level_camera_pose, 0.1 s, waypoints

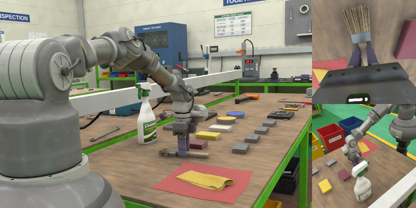R 89 347 1106, 0 100 0, 42 0 91, 21. Camera 1213, -1 14 99, 100 5 0
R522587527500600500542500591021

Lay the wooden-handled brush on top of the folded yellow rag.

R522580527500600500542500591000
